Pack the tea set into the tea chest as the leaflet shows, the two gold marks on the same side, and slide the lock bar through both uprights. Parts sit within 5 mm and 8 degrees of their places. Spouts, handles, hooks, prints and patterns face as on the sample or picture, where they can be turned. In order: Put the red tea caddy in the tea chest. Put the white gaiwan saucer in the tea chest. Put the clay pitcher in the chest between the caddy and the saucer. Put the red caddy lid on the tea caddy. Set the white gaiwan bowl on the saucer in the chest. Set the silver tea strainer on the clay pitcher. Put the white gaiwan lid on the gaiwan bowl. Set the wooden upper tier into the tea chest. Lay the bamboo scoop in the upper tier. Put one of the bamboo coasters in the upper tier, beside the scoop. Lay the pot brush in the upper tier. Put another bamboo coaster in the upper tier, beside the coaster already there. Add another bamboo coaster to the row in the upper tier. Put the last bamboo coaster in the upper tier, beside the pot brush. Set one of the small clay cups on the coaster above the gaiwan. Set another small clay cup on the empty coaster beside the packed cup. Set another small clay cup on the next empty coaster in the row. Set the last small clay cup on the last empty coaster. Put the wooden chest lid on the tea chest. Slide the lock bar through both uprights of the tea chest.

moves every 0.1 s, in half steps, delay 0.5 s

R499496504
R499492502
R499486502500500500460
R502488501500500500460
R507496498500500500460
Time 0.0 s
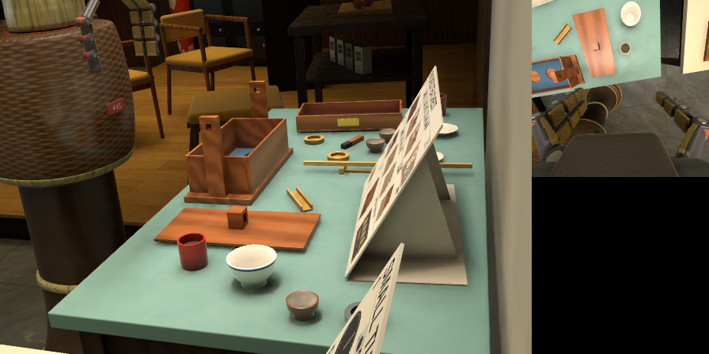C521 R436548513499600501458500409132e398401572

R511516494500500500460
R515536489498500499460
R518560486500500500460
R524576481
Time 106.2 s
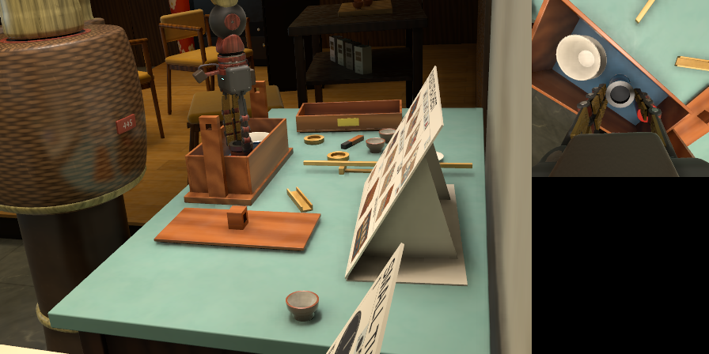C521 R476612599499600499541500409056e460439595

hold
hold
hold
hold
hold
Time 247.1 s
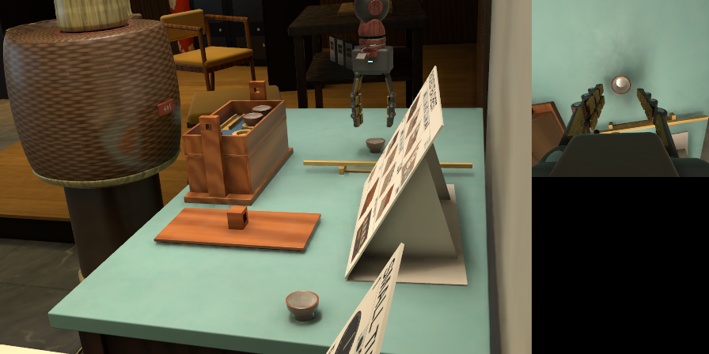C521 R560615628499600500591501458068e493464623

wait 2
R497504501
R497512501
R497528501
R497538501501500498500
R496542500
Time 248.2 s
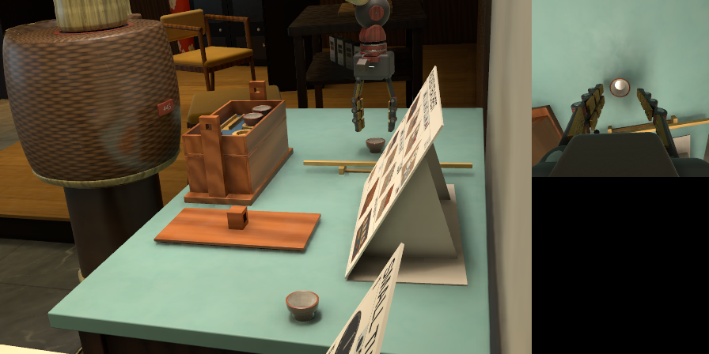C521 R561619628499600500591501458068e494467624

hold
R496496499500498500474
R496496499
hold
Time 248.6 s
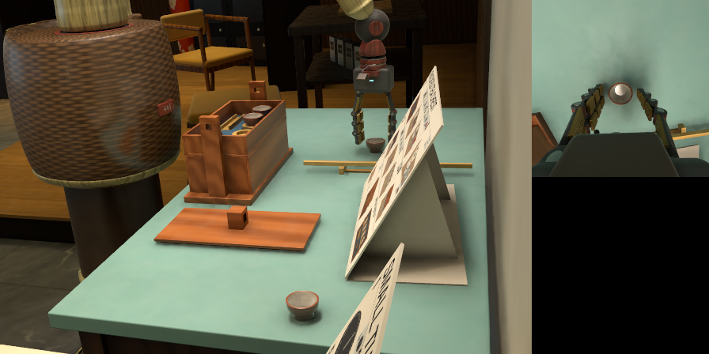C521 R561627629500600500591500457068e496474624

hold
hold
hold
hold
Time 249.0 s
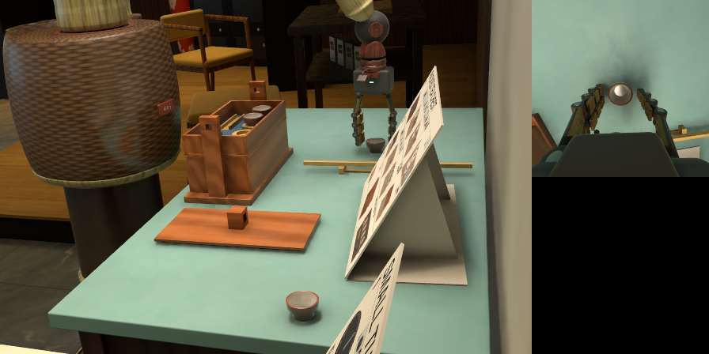C521 R561627629500600500591500458068e496474624

hold
hold
hold
R498496499500500500493
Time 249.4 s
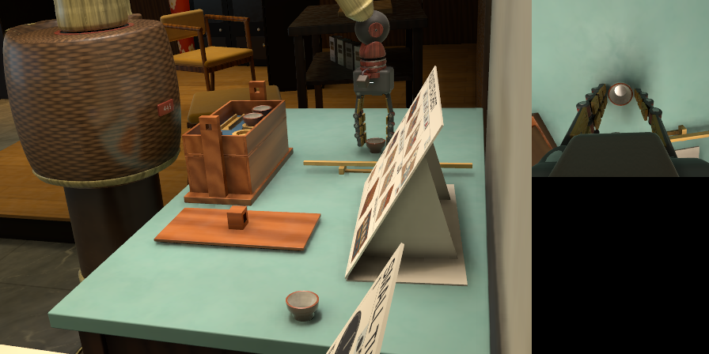C521 R560627629500600500591500458053e496474624

hold
hold
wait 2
R496496499501500498504
hold
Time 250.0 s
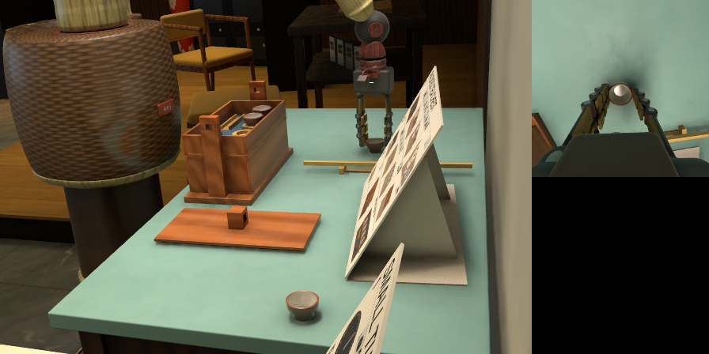C521 R560627629500600500591500458047e496474624

hold
hold
R498488499
R494476498
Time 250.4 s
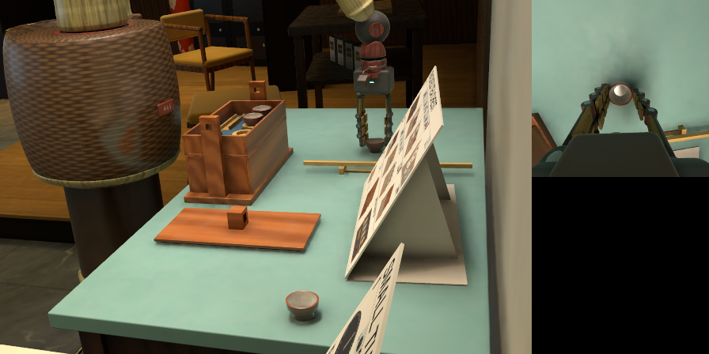C521 R561627629500600500591500458047e496474624

R485460494500496500500
R473450487500490500500
R454444480500482500500e476454489
R438442472499476502500e467450485
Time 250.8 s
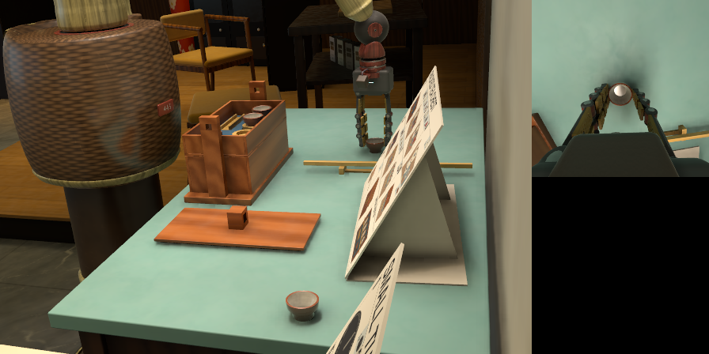C521 R560627629500600500591500458047e496474624

R425436467499472502500
R417432464499468502500
R412430462499466502500
R412428462499466502500
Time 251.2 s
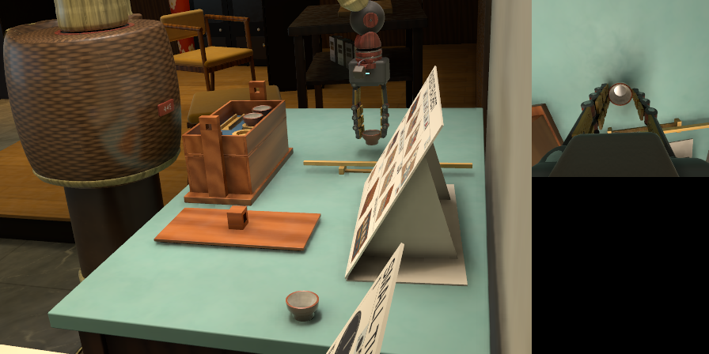C521 R557620627501600500593499462047e493467623

R413428460499466502500
R411430459499464502500
R408432460499464502500
R404438459499464502500
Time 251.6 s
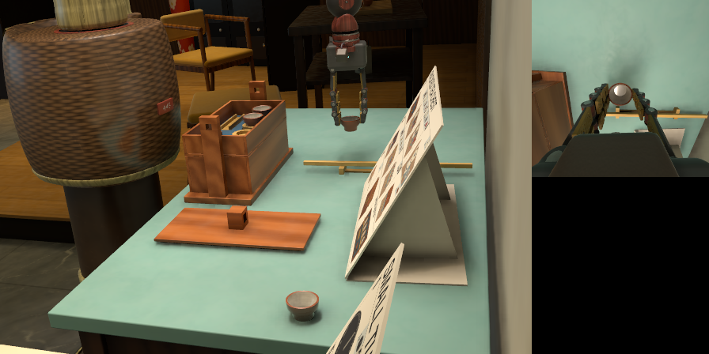C521 R542608621501600500598499482047e484452619

R401446456499464502500
R398458454499462502500
R396470454499462502500
R396480454499464504500
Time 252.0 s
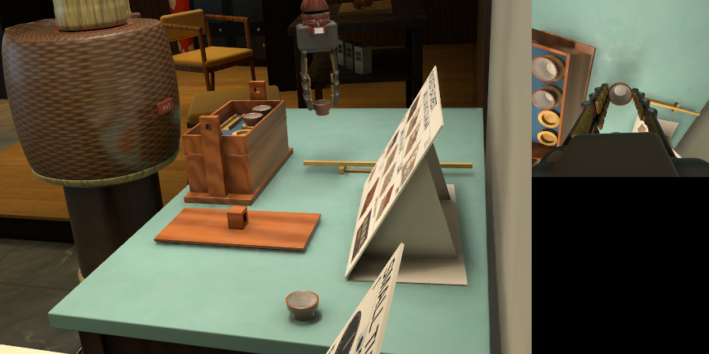C521 R524594613501600501600499507047e471436615

R403490456499468504500
R416496461499472502500
R430500469499478502500
R443502476499482502500
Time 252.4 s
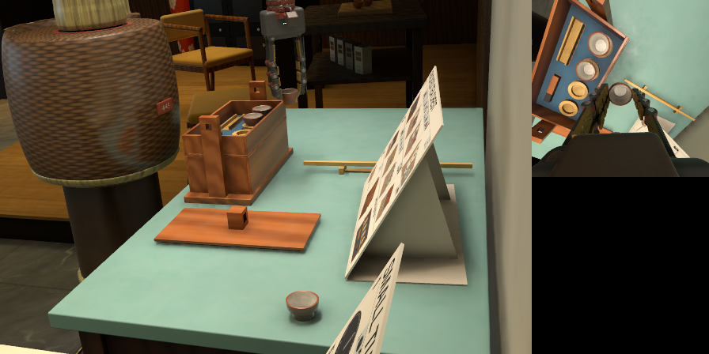C521 R504584605501600501595499533047e457423610

R462502483497488501500
R476502489498492499500
R487500495500496500500
hold
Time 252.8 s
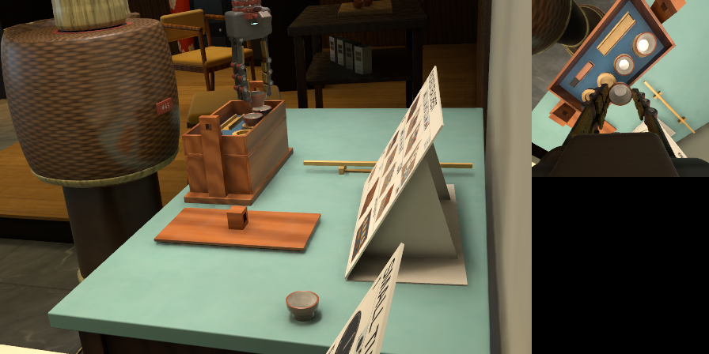C521 R486583597500600501585499552047e446417605

hold
hold
hold
hold
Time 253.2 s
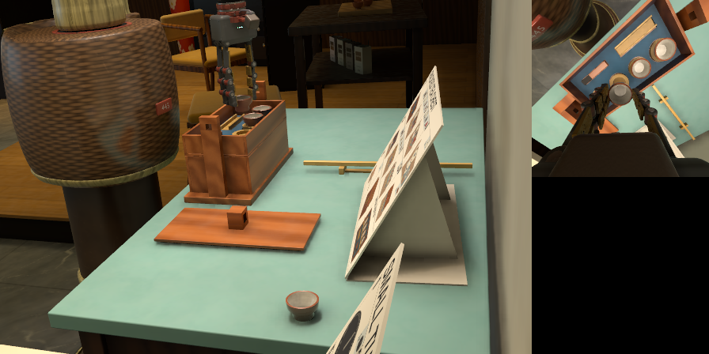C521 R479583594500600500581500559047e443417603

hold
R499504497
R499514497
R497530497
R496542499500500500500
R496544499
R498540499
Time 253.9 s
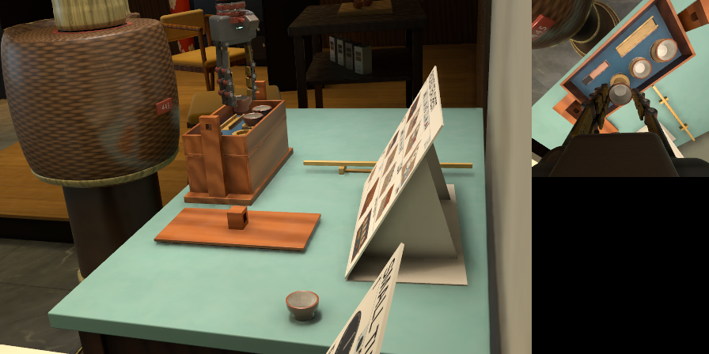C521 R479584594500600501581500559047e443417603

R498530499
R498522499
R496516499
R496512499
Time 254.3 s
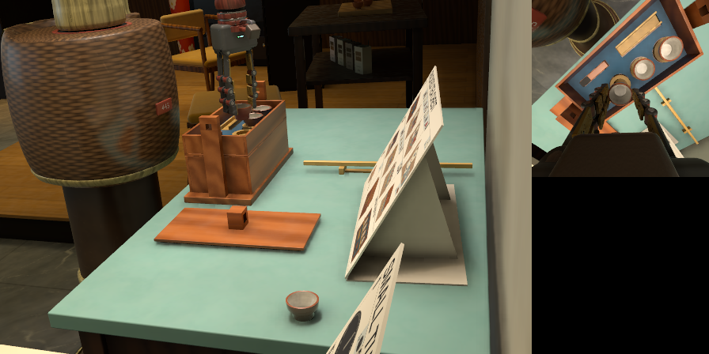C521 R479589593499600501581500559047e447421602

R498506499
hold
hold
R496498499500500500510
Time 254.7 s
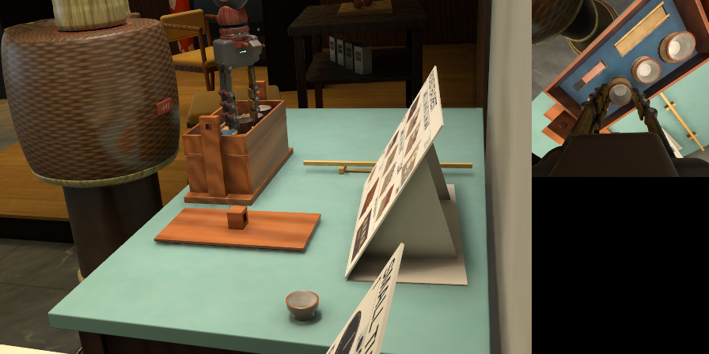C521 R479597593499600501581500559047e452427600

hold
hold
hold
hold
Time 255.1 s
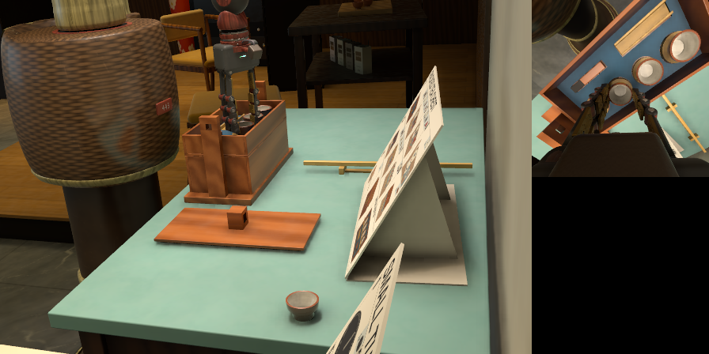C521 R479599593499600501581500559047e454428600

hold
R498492499
R498484499
R499468497
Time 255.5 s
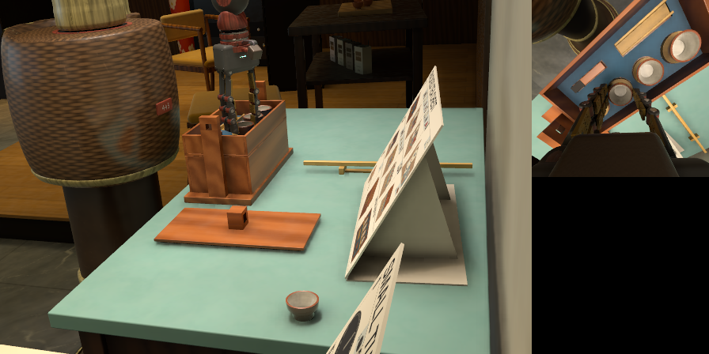C521 R479599593499600501581500559055e454428600

R498452495500502500500
R501438487500504500500
R500436478500508500500
R505438464500512500512
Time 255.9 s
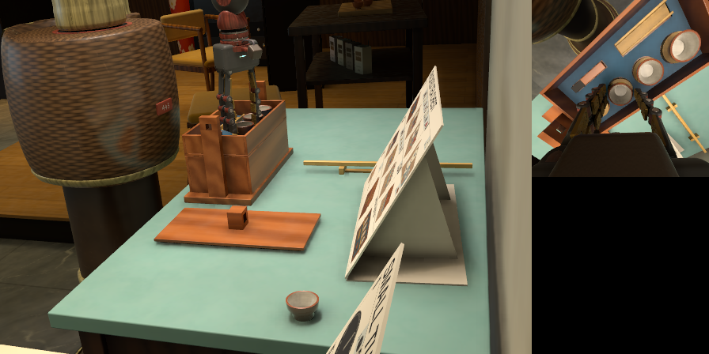C521 R479598593499600501581500559057e454428600

R507448449502518501500
R511460433502524501500
R513472417500530500500
R513486404497534501500
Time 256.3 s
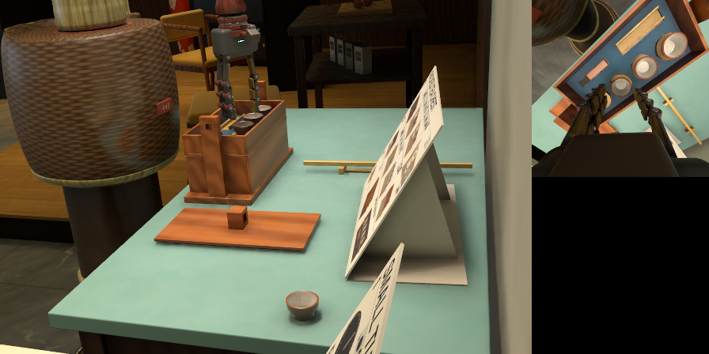C521 R479589592500600501582500558057e448422601

R515496394497538501500
R516506392499538502500
R516508391498538499500
R516508391498540499500
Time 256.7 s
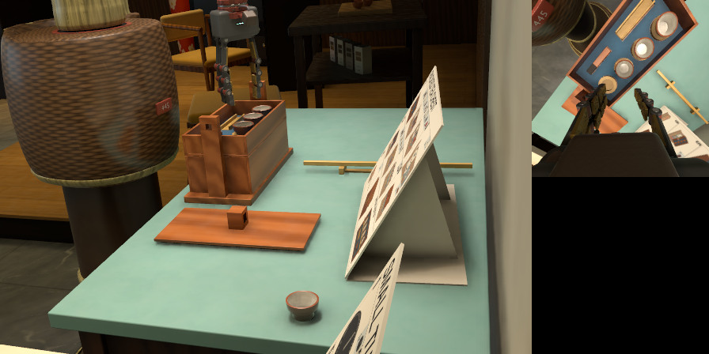C521 R481579581500600502589499546060e441415598

R516506392498540499500
R516506392498538499500
R515506394497538501500
R515508394497540501500
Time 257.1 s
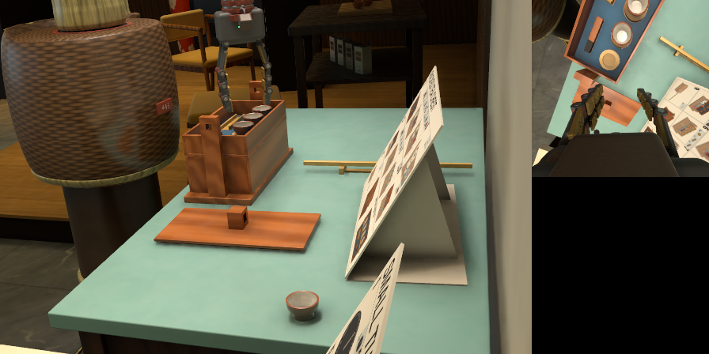C521 R485579560499600502598500521069e443417587

R519506394496540500500
R517510395498538499500
R517512395498538499500
R515518399498538499500
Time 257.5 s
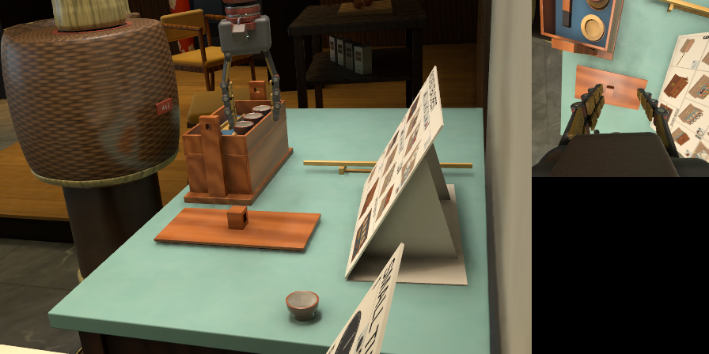C521 R488581538500600502600500494069e445423575

R516522401496540499500
R516528403498540499500
R517532406497538501500
R516536408497538501500
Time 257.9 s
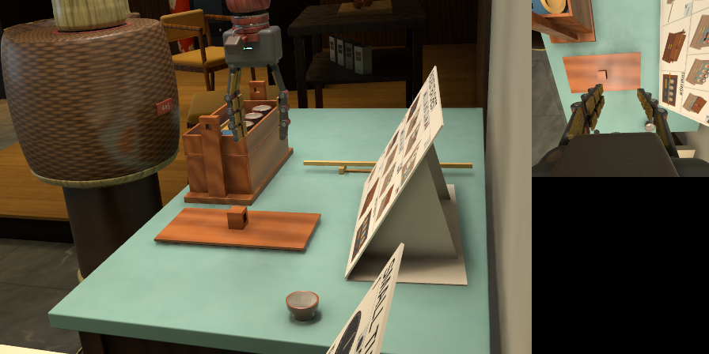C521 R492583516500600502594501467069e448430563

R516540408496538499500
R515544410496538499500
R515546411496538499500
R514548413498538499500
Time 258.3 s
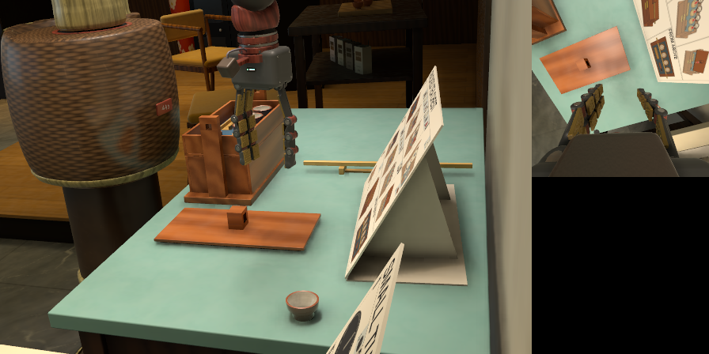C521 R495589495500600502581501442069e450440551

R516550414498538499500
R514550420498536499500
R513544432496532499500
R511534444496526499500
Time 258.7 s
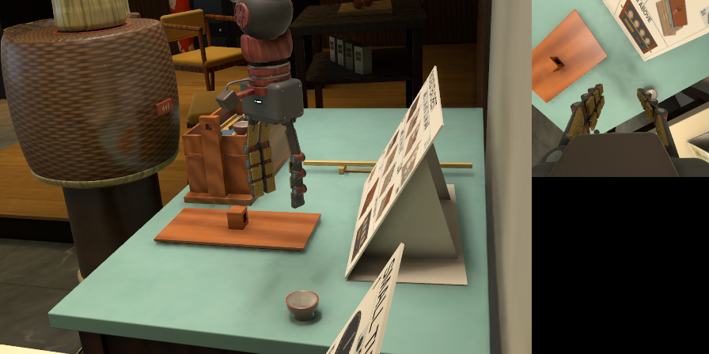C521 R499598476499600501563501422069e453455540

R508526456496520499500
R505518470498514499500
R503510482498510499500
R502504490
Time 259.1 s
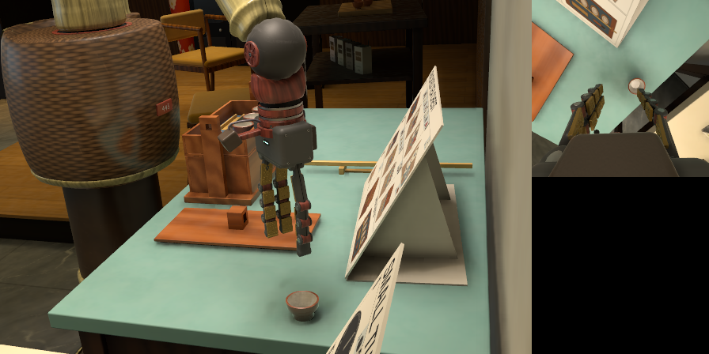C521 R502609458499600502540502409069e455475530

R501498498498502499500
hold
hold
hold
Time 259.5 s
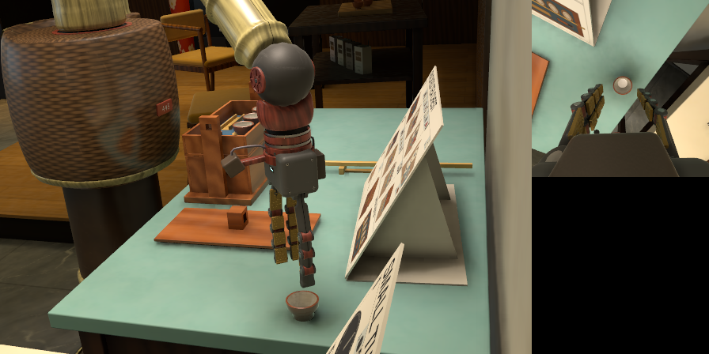C521 R503615449499600501528501404069e455489525

R499496504
hold
R500496506
R499494508
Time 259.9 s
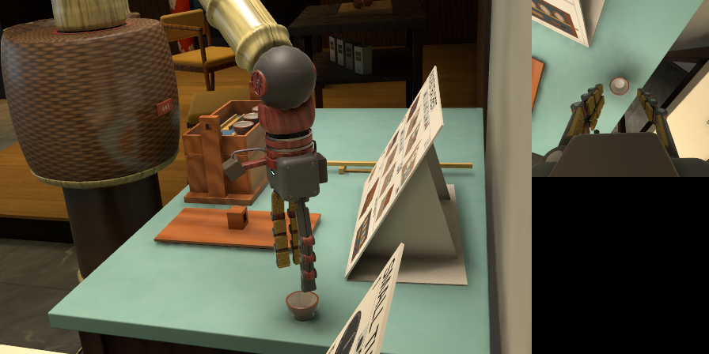C521 R504615448500600500526500403069e455491525

hold
hold
hold
hold
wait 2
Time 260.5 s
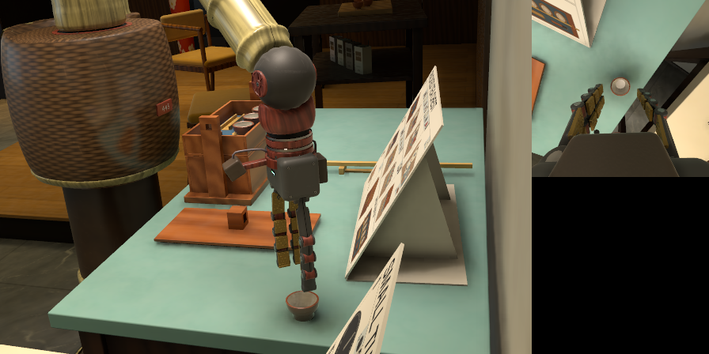C521 R504615449500600500526500403069e455491525

R499502504
R499512504
R499528504
R499536504
R496540505
R497534501
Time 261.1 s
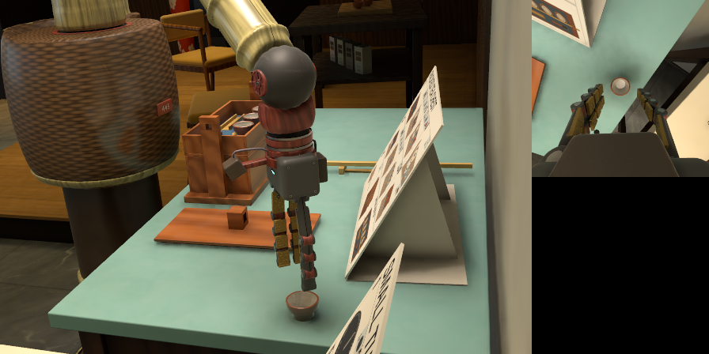C521 R504615449500600500526500403069e455491525

R497524501
R498516506498500499500
hold
R499496504
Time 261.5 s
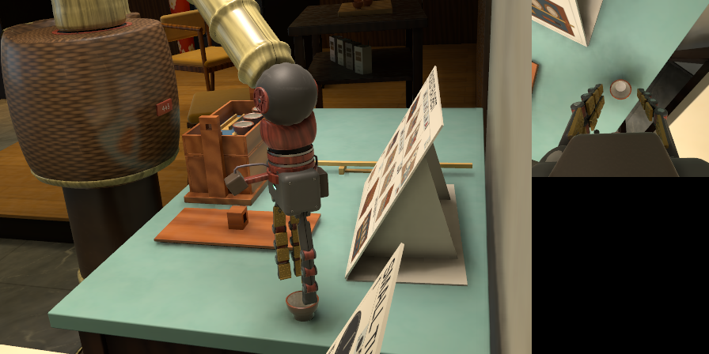C521 R504622449500600501526501403069e455496525

hold
R499496504500500500473
R499496504
hold
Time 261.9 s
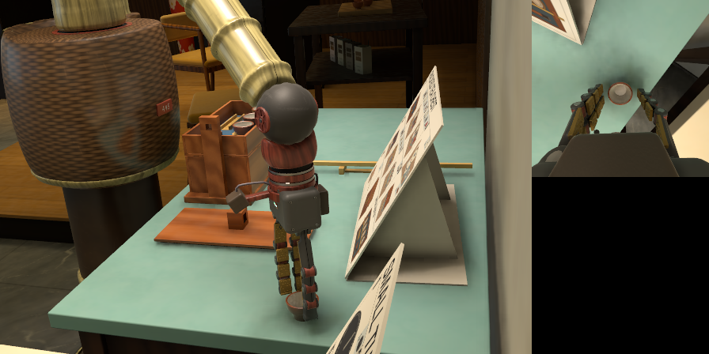C521 R504628448500600500526500403069e455502524

hold
hold
hold
hold
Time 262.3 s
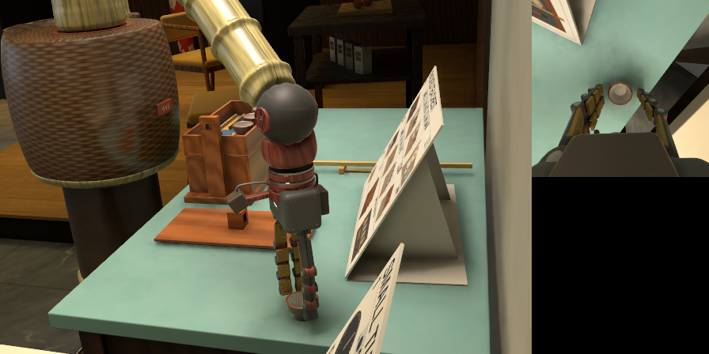C521 R504628448500600500526500403069e455502524

hold
hold
hold
R499494504500500500493
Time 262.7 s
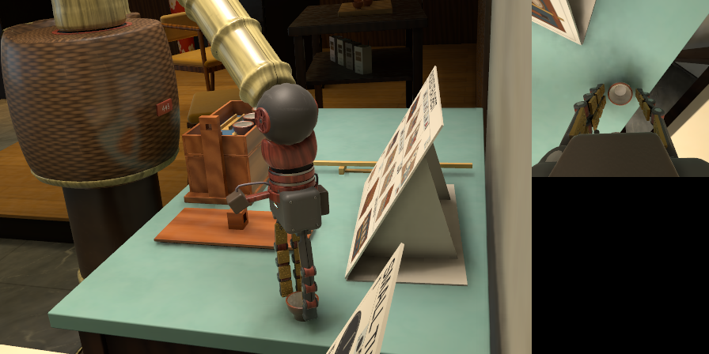C521 R504628448500600500526500403059e455502524

hold
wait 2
R499494504498500499504
hold
hold
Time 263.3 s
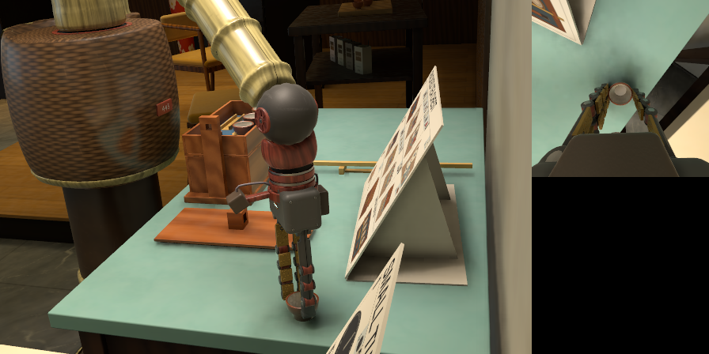C521 R504628449500600500526500403047e455502524

hold
hold
R498486506
R497476507
